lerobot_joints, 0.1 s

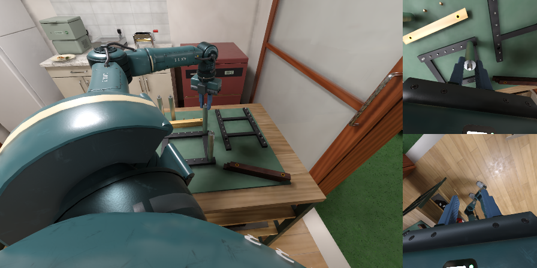R joints 143 73 -128 106 -73 99 -104, 387 -391 321, 0 1 -100, -73 -68 0, 46. L joints 102 84 -105 85 -89 87 34, 403 549 184, 0 1 -100, 54 -84 0, 22. Torso joints 466. Base. Head 57 43. Camera 74 69 559, 40 62 -68, 84 -54 0
{"right_j1.pos": 143.3, "right_j2.pos": 73.3, "right_j3.pos": -128.4, "right_j4.pos": 106.3, "right_j5.pos": -72.6, "right_j6.pos": 99.0, "right_j7.pos": -103.6, "right_grip.pos": 41, "left_j1.pos": 102.0, "left_j2.pos": 83.5, "left_j3.pos": -105.1, "left_j4.pos": 85.0, "left_j5.pos": -88.7, "left_j6.pos": 87.0, "left_j7.pos": 33.6, "left_grip.pos": 20, "t1.pos": 465.6, "forward.pos": 0.0, "left.pos": 0.0, "turn_left.pos": 0.0, "pan.pos": 57.2, "tilt.pos": 42.9}

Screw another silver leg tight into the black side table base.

{"right_j1.pos": 143.3, "right_j2.pos": 73.2, "right_j3.pos": -128.4, "right_j4.pos": 106.3, "right_j5.pos": -72.6, "right_j6.pos": 99.0, "right_j7.pos": -103.7, "right_grip.pos": 41, "left_j1.pos": 100.4, "left_j2.pos": 83.7, "left_j3.pos": -103.6, "left_j4.pos": 85.1, "left_j5.pos": -88.9, "left_j6.pos": 86.7, "left_j7.pos": 6.5, "left_grip.pos": 0, "t1.pos": 465.6, "forward.pos": -0.1, "left.pos": -0.1, "turn_left.pos": 0.0, "pan.pos": 57.1, "tilt.pos": 42.9}
